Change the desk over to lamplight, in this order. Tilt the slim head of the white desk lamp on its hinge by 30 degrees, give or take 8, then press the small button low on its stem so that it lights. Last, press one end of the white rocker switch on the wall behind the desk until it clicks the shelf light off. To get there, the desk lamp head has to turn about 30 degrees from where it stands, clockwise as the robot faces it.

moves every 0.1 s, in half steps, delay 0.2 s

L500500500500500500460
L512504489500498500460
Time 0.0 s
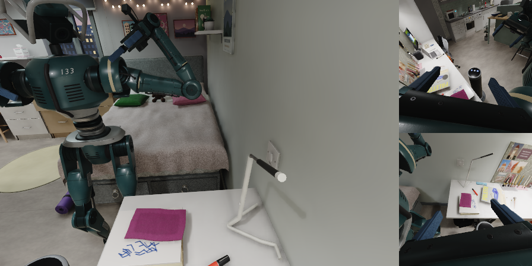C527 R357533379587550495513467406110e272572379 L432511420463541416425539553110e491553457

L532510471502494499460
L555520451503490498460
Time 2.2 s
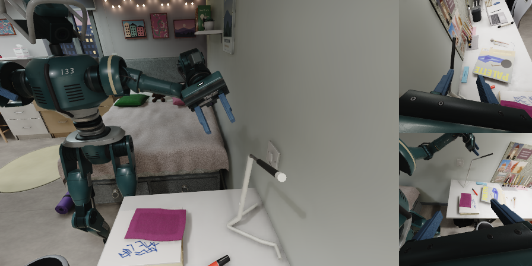C527 R357533379587550494513467406110e272572379 L512548350530557423410543497053e490558454

L546526460503482496500
L528514477501488497500
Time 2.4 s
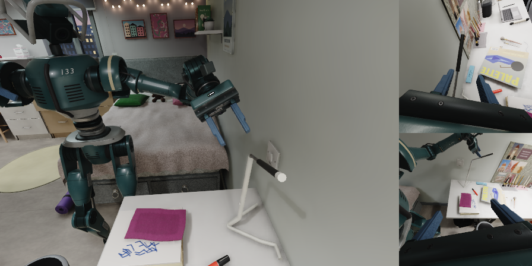C527 R357533379587550494513467406110e272572379 L522553342539559429411544487053e489557448

L513504490
hold
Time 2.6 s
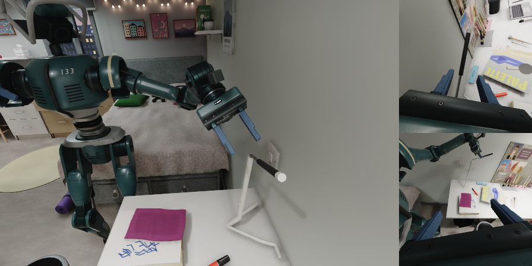C527 R357533379587550494513467406110e272572379 L526556338544559432413545483053e488559441

hold
hold
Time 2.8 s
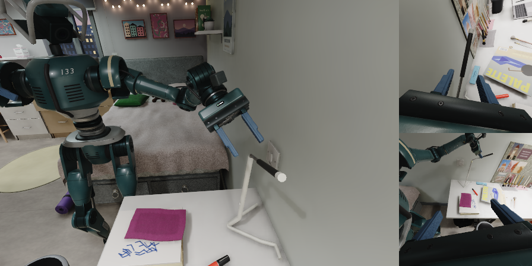C527 R357533379587550494513467406110e272572379 L527556338545559433413546482053e487559439

L509508488
L519516476
L523524467
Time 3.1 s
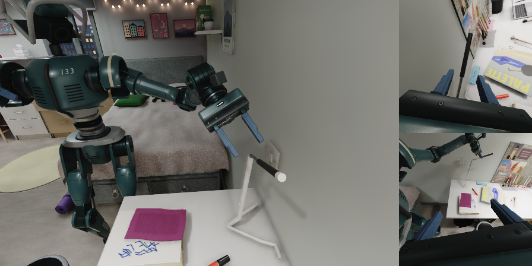C527 R357533379587550494513467406110e272572379 L527556338545559433413546482053e487559439

L525526463
L523526464
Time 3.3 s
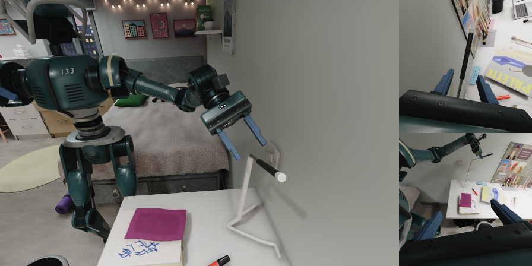C527 R357533379587550494513467406110e272572379 L528557336545559433413546482053e486560437

L522524469500500500460
L516522475500500500460
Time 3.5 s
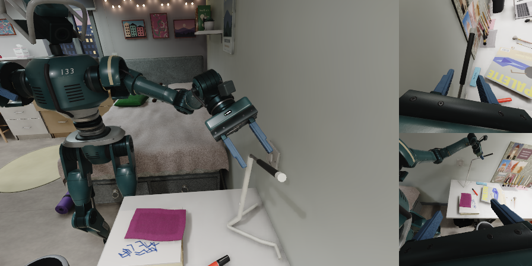C527 R357533379587550494513467406110e272572379 L531560331545559433413545481053e485560433

L513518481500500500460
L508510489500500500468
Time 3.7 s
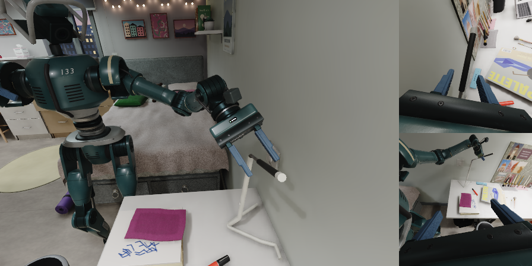C527 R357533379587550494513467406110e272572379 L533562329545559433413545481053e483561429

hold
hold
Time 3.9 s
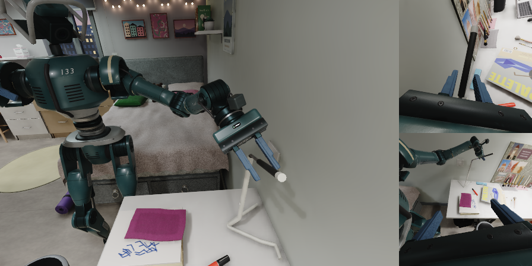C527 R357533379587550494513467406110e272572379 L534565326545559433413545481036e482561427

hold
hold
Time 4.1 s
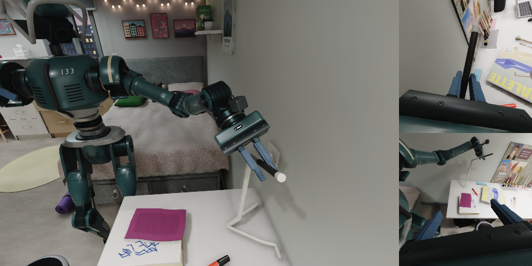C527 R357533379587550494513467406110e272572379 L535565325545559433413545481013e482561426

hold
L503512501503500498500
L503524498506502499500
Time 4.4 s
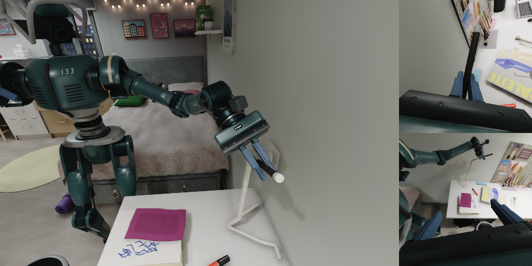C527 R357533379587550495513467406110e272572379 L535565325545559433413545482012e482561426

L504538495515504498500
L503550494522506499500
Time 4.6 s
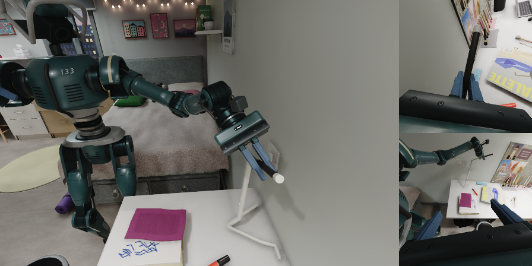C527 R357533379587549494513467406110e272572379 L535566325545560434413546482012e482561426

L504556495527506499500
L503558498530506499500
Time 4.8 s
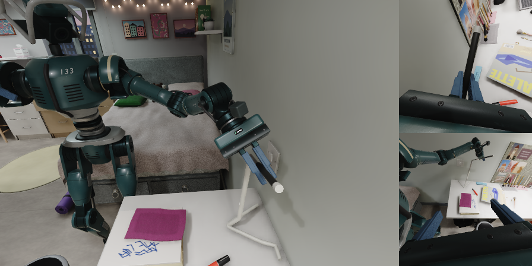C527 R357533379587549494513467406110e272572379 L535569325545564437413547487012e481560424

L504556503529506502500
L503554505527506503500
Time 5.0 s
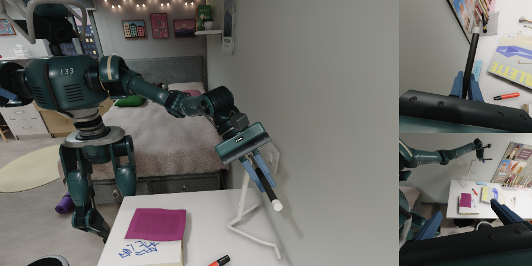C527 R357533379587549494513467406110e272572379 L535573324544570444413549493012e480558420

L504546507520506503500
L503536505515504503500
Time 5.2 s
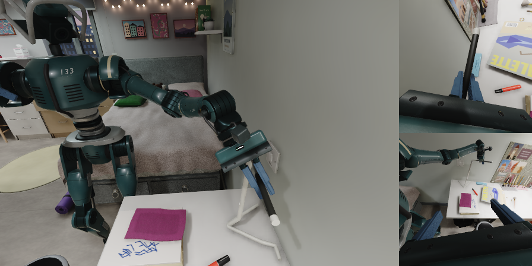C527 R357533379587549494513467406110e272572379 L535578324543576452413549501012e478556415

L504518503
L502504499
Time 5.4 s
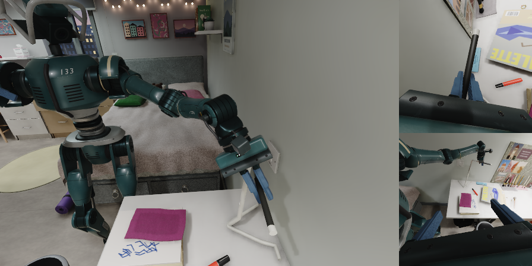C527 R357533379587549494513467406110e272572379 L535582324542580457413549506012e476554412

L502500499
hold
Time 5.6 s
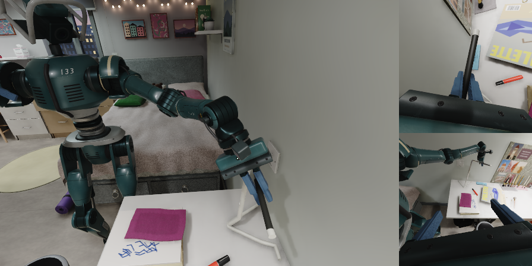C527 R357533379587549494513467406110e272572379 L535582325542581460413549508012e475553410

hold
L500500500497502502534
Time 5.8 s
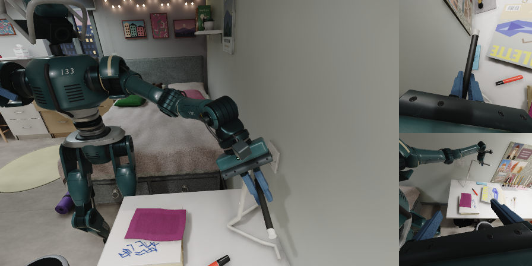C527 R357533379587550495513467406110e272572379 L535582325542581460413549508012e475553410

hold
hold
hold
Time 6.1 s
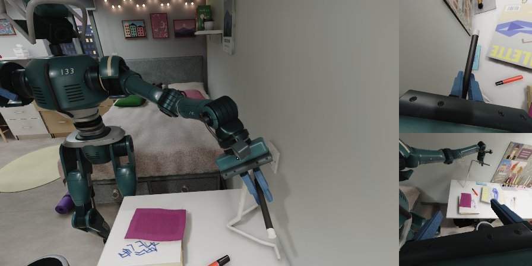C527 R357533379587550495513467406110e272572379 L535582325542581459413548508012e475553411

hold
hold
hold
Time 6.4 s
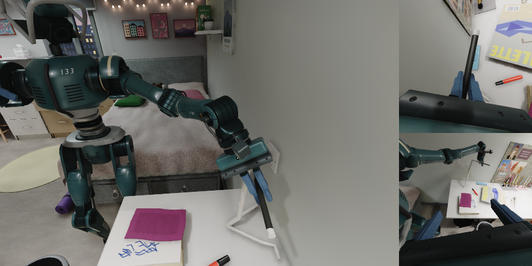C527 R357533379587549495513467406110e272572379 L535582325541581459413548508012e475553411

L499500498
hold
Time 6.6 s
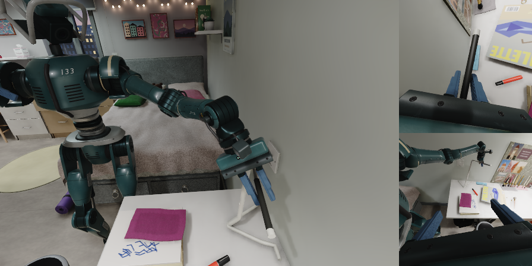C527 R357533379587550495513467406110e272572379 L535582325541581459413548508024e475553411

hold
L499500503500500500526
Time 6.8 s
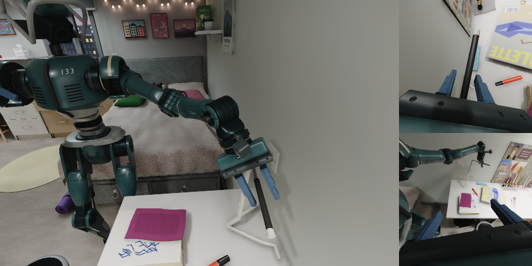C527 R357533379587550495513467406110e272572379 L535582325541581458413548508046e475553411

L501496522496496505500
L500492546491494508500
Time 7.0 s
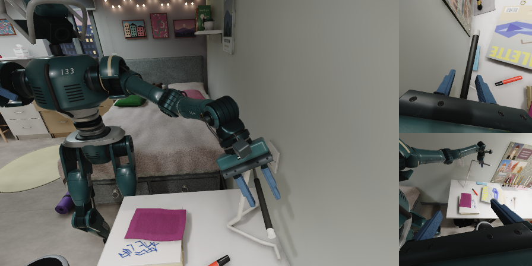C527 R357533379587550495513467406110e272572379 L535582325541581458413548508046e475553411

L501486575486492512500
L498484595482490517500
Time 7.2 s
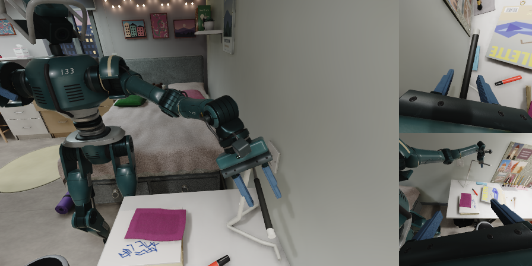C527 R357533379587550495513467406110e272572379 L535582325541581458412548507052e477555413

L498488602479486519500
L497500600477486520500e547468653
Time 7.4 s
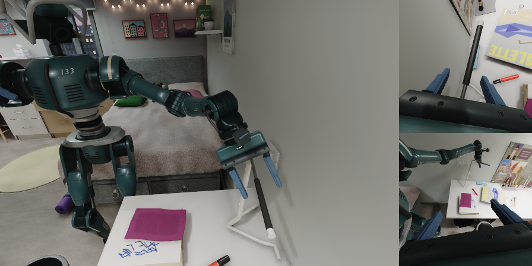C527 R357533379587550495513467406110e272572379 L535581331539581456411545503070e481558423

L495520585476486523500e539422648
L492540571476488523500e526380625
